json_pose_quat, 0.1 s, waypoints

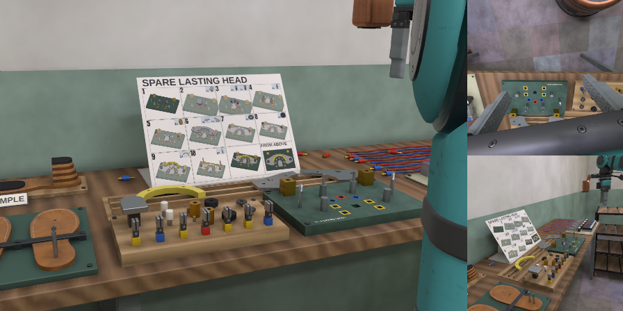R 438 -468 316, 0 0 -100, 0 100 0, 110. Base. Camera 6 198 379, 79 -55 -28, -57 -82 2
{"arm": {"position": [0.438, -0.468, 0.316], "rotation": [0.001, 0.000, -1.000, 0.000], "gripper": 0.110}, "base": [0.000, 0.000, 0.000]}

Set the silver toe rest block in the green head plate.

{"arm": {"position": [0.438, -0.467, 0.316]}, "base": [-0.009, -0.028, 0.062]}
